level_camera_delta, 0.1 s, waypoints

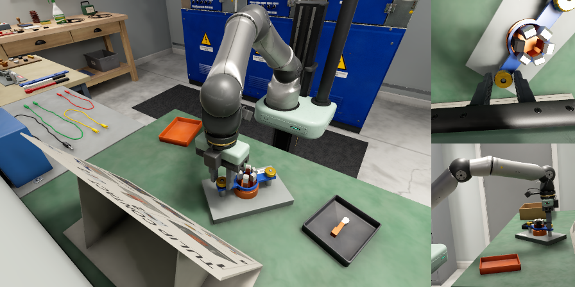R 6 409 378, 0 100 0, 82 0 -57, 34. Camera 486, -1 62 79, 100 2 0

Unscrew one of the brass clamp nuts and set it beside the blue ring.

R500500499500609500500
